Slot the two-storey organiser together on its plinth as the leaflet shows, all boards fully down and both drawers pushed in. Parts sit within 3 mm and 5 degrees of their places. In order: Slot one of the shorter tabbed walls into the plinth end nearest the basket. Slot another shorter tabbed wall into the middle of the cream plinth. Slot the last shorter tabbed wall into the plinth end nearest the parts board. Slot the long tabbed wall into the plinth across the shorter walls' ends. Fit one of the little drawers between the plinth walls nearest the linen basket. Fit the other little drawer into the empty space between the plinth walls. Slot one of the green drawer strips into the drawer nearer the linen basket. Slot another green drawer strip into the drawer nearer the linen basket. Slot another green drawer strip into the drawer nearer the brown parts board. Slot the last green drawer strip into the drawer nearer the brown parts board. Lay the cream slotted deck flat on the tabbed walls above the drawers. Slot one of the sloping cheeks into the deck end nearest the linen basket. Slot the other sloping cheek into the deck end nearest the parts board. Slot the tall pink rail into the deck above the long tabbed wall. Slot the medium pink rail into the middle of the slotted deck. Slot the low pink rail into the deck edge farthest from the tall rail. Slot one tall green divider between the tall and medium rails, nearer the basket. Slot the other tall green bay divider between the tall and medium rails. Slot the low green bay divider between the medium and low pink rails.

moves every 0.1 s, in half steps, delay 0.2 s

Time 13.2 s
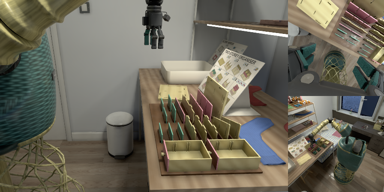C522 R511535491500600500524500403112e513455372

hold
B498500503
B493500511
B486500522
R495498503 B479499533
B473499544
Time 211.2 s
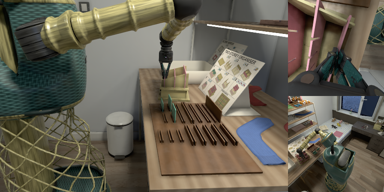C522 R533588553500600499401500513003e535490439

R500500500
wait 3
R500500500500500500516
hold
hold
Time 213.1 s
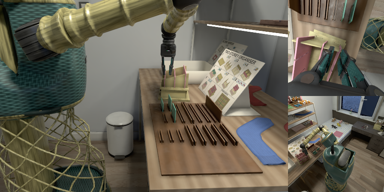C522 R534575526500600500400500506022e529482411

R503506394497492500500e471508399
R501516398499492502500e468514400
R501532403499492502500e471526409
R502546422498492499500e479534431
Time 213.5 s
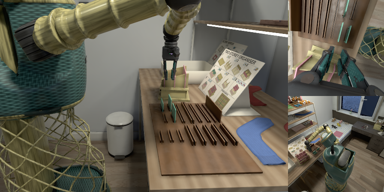C522 R534575506500600500400500502022e525483393

R502556453498494499500e492532462
R501554480
R499544494499498502500
R498530499
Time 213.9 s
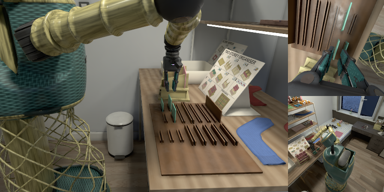C522 R534587491500600500400500497022e520491378

R500512500
hold
hold
hold
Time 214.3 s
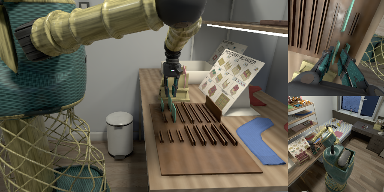C522 R534591491499600499400499496022e521493378

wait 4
R500514500
R500528500
R502534501
R500528500
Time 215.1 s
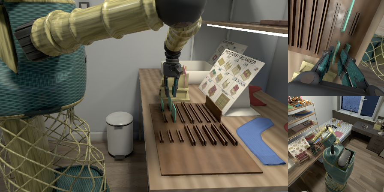C522 R534592491499600499400499496022e521494378

R499516502
R499504502
hold
R500500500498500499478
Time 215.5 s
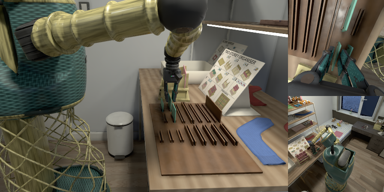C522 R534598491499600499400499496022e522496380

hold
hold
R499498502
hold
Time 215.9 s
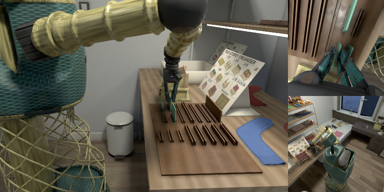C522 R534598491500600498400500496003e522496380

hold
R500482500
R500462500
R500444503500490500500
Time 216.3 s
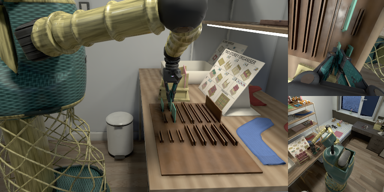C522 R534598491500600498400500496003e522496380

R501434508500480500500e491478495
R505428519500472500500
R509426530500466500500
R512432543500464500500
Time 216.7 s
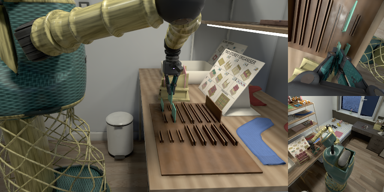C522 R535587492500600499401500488003e520491379

R514442550500462500500
R517452555500462500500
R517460558500464500500
R520462565500464500500
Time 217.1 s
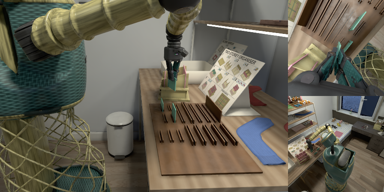C522 R537572500500600499407500462003e521484385

R523464570500464500500
R524468579500464500500e521498569
R524470581501464498500e522502574
R526470583500462497500e519500578
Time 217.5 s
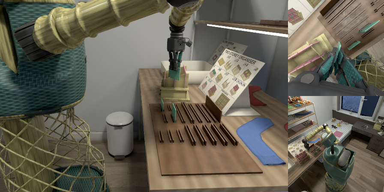C522 R542563514500600499422499438003e525481397

R526470583501462498500
R524472581500464500500
R522474577501464498500
R520478570501464498500
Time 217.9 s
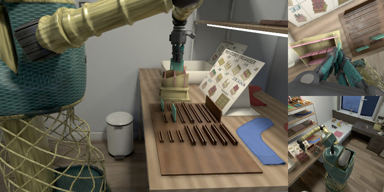C522 R548557532500600499443500418003e530481414

R519480562501464498500
R517484558501464498500
R516488554500468497500
R515494551498476499500
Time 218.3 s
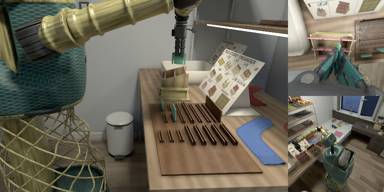C522 R553552548500600500468500405003e532482430

R515502548500484500500
R510516532
R502526510501498498500
R498528499
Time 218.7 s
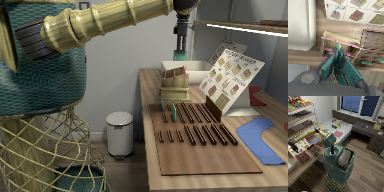C522 R556550559501600499486499401003e533484442

R498524499
R500514500
hold
R500500500
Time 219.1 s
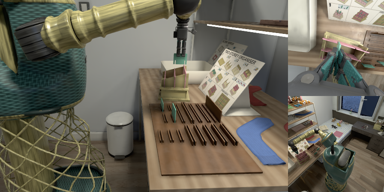C522 R557556561501600500487500401003e534487443

hold
hold
hold
hold
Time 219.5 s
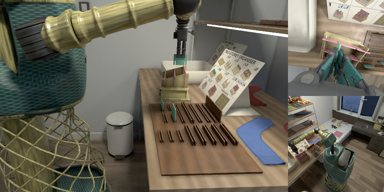C522 R557557561501600500487500401003e534487443

hold
R498506499
R498512499503500500500
R500514500
R500516500
R500520500
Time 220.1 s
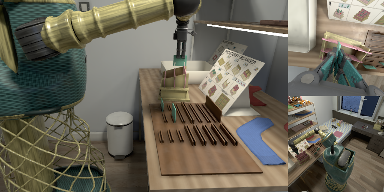C522 R557558561501600501487501401003e534488442

R500524500
R500530500
R500536500
R499540502
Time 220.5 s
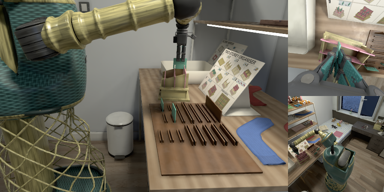C522 R557563560501600501487501401003e535490442

R499540502
R500540500
R500538500
R499540502
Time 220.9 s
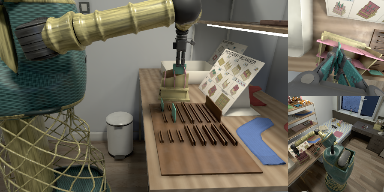C522 R557572561502600501487501401003e535494443

R499534502
R500526500
R500518500
hold
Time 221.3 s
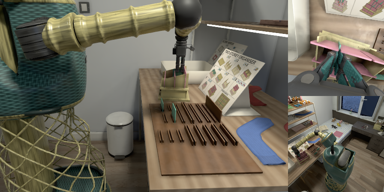C522 R557580561501600501487501401003e536498443

hold
hold
R500500500500500500516
hold
hold
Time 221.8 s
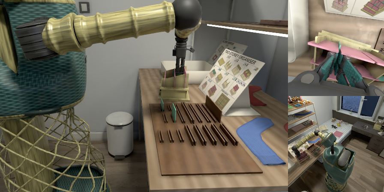C522 R557582561501600501487501401003e537499444

hold
R497490500
R499472502
R500454500
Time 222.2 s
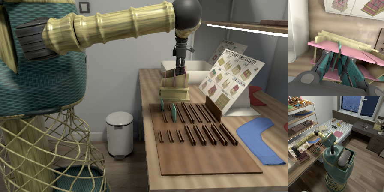C522 R557582561501600501487501401022e536499443

R500444500
R495444483500504500500e495474481
R489454453500512500500e496476451
R487468430500522500500
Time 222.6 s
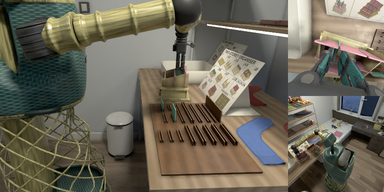C522 R557573561501600501487501401022e536495443

R485482423500530500500
R483490419499536502500
R481494410499538502500
R479496398499536502500
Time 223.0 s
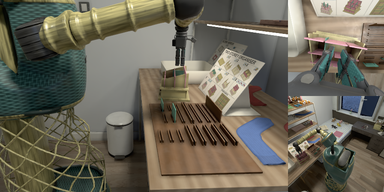C522 R554566547502600501472502404022e534489429

R479496393500536503500
R479496393500536503500
R477496391499534502500e469498398
R477498391499534502500
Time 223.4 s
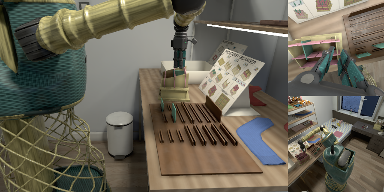C522 R549564523501600501444501417022e528485403

R477500391499534502500
R477498391499534502500
R478498394499536502500
R479504396499536502500
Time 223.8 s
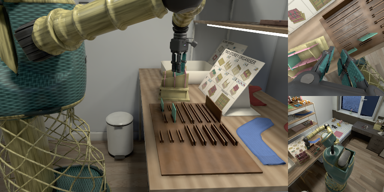C522 R544564499501600501425501434022e519485380

R480512401499538502500e450518413
R482524411499538502500e454524424
R485536423499538502500e459526436
R486552437499538502500e469530449
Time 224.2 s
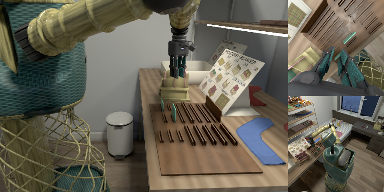C522 R539565480501600500411501455022e510486364

R489570450497536500500e481534464
R493576464497532500500
R497572482499528502500
R498558493500518500500
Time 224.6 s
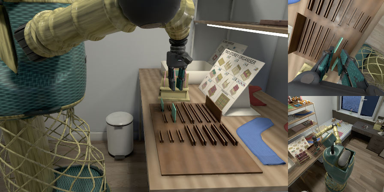C522 R536578464500600499401500485022e502495351

R498544499500508500500
R497526500
R499510502
hold
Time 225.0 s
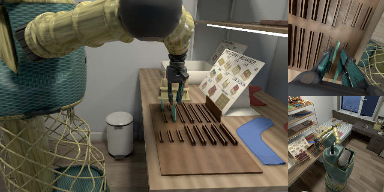C522 R535590462500600499400500496022e503498351

hold
hold
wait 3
R502514501
R502528501
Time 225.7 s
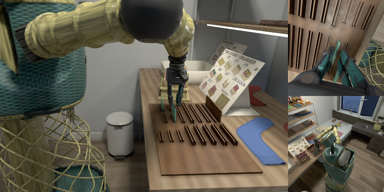C522 R535591462500600499400500496022e504499352

R500534500
R500528500
R499516502
hold
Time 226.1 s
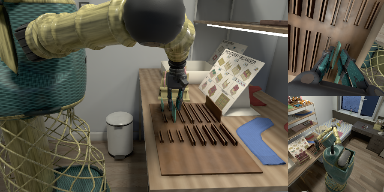C522 R536597462500600499400499496022e505500352

hold
R500498500500500500478
hold
hold
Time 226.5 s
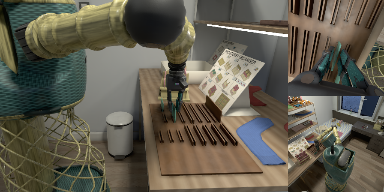C522 R535598462500600499400500496022e505501353

hold
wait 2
R500482500e495500493
R500462503500498500500
R499444504500490500500
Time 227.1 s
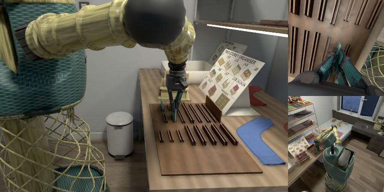C522 R536598462500600499400500496003e505501353

R501432508498480499500
R505422522500472500500
R508420538500466500500
R511432550500464500500e521470535
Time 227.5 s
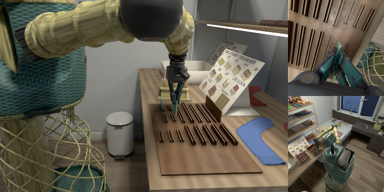C522 R536587463500600499401500488003e503497352

R513444557500462500500e527476543
R512454561500462500500e531476551
R515458567500464500500e535476559
R516464575500464500500e537478566
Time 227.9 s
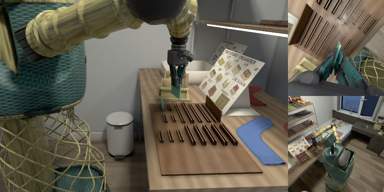C522 R539570474500600499409500458003e509488362

R519468585500464500500e541482577
R519470590500464500500e541486580
R521470592500462500500
R521470592501462498500
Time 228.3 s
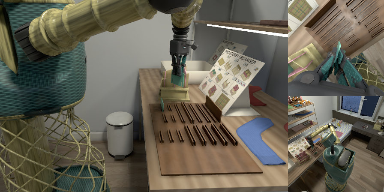C522 R543562492500600499424499435003e518484378

R520470593501464498500
R519472590501464498500
R519474588501464498500
R517476581501464498500
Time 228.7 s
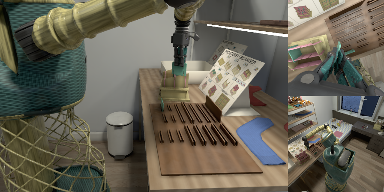C522 R547557509500600499443499418003e524482393

R516480572500464500500
R515482564500464500500e516508559
R513488557501466498500e514510553
R511496556501476498500e511508553
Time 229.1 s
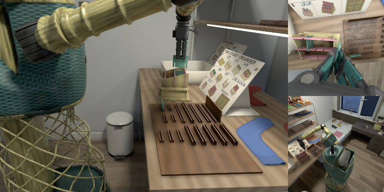C522 R551551527500600499468500405003e529480410

R510504552501486498500
R506516533
R504526511500498500500
R501528498
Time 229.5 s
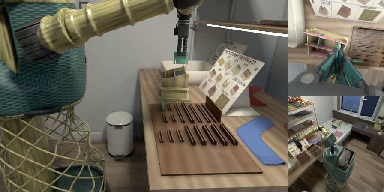C522 R554550540500600500486500401003e531482422

R498524499
R497514500
hold
R500500500
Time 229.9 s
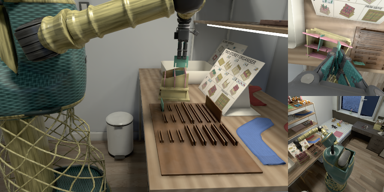C522 R555556541500600500487500401003e532485423

hold
hold
hold
hold
hold
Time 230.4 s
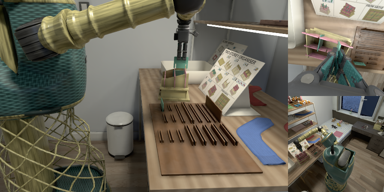C522 R555557541500600500487500401003e533485423

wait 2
R500506500
R500512500
R500514500
R500514500
R500520500
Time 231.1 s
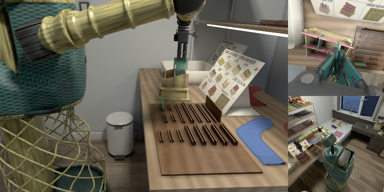C522 R555558541500600500487500401003e533486423

R500526500
R499532502
R499536502
R500540500
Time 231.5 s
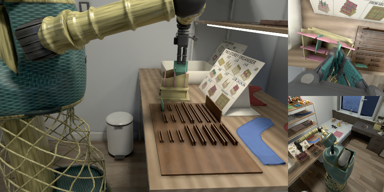C522 R555563541500600500487500401003e533488423

R500542500
R500540500
R497538500
R497550500500498500500
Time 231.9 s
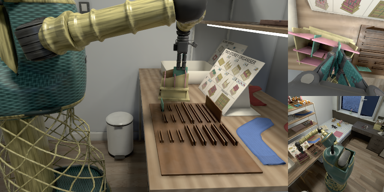C522 R555571541501600500487500401003e534492424

R500564500
R500572500
R500578500
R507506503499500502500
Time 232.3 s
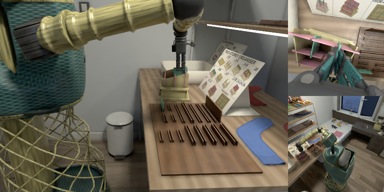C522 R554572541508600500487501401003e534491424

R507506503
hold
R497508500503500503500
hold
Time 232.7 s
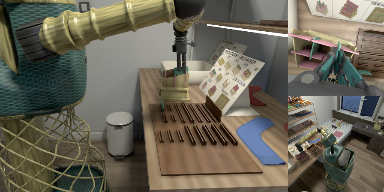C522 R555572541508600499487500401003e534490425

R502506501
R500504500
R500502500
hold
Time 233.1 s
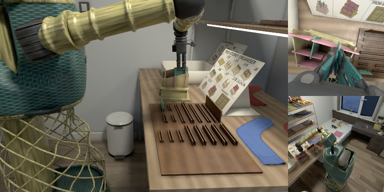C522 R555572541508600499487500401003e534490425

hold
hold
hold
hold
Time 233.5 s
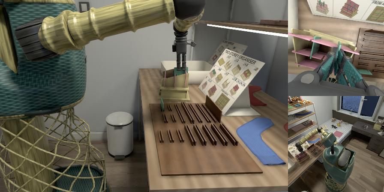C522 R555572541508600500487501401003e534490425

hold
hold
hold
hold
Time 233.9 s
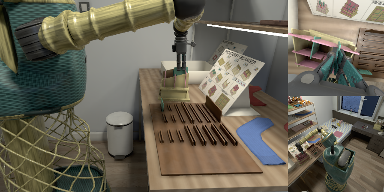C522 R555572541508600500487501401003e534490425

hold
hold
hold
hold
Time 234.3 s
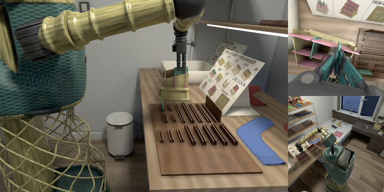C522 R555572541508600500487501401003e534490425

hold
hold
R500490500
R500480500
